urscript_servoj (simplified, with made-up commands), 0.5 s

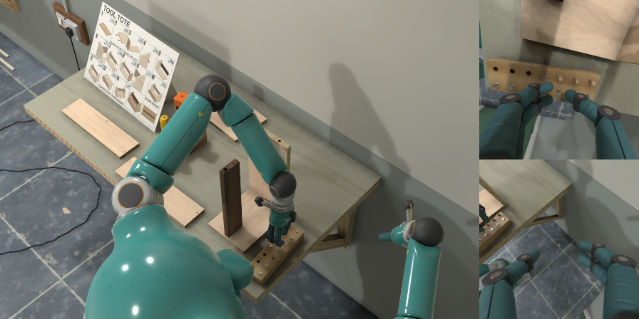R joints 77 48 -47 80 -90 76 -110, 586 -94 215, 22 49 -85, 91 -42 -1, 60, tips 0 -39 146, 12 38 147, -12 38 147. L joints 118 51 -124 116 -79 46 102, 384 144 74, 1 0 -100, 90 44 0, 18, tips 0 18 145, 12 -17 146, -12 -16 147. Torso joints 485. Base. Camera -202 -713 1605, 31 58 -76, 86 -50 -3
right: servoj([1.3507, 0.8297, -0.8250, 1.4011, -1.5665, 1.3208, -1.9260])
right: rq_move(134)
right: set_thumb([0.000, -0.039, 0.146])
right: set_index([0.012, 0.038, 0.147])
right: set_middle([-0.012, 0.038, 0.147])
left: servoj([2.0548, 0.8825, -2.1664, 2.0331, -1.3808, 0.8000, 1.7787])
left: rq_move(219)
left: set_thumb([0.000, 0.018, 0.145])
left: set_index([0.012, -0.017, 0.146])
left: set_middle([-0.012, -0.016, 0.147])
set_torso([0.485])
set_base([0.000, 0.000, 0.0000])

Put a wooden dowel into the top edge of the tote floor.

right: rq_move(133)
left: servoj([2.0507, 0.8859, -2.1721, 2.0363, -1.3898, 0.7953, 1.7811])
left: set_index([0.012, -0.017, 0.147])
left: set_middle([-0.012, -0.017, 0.147])
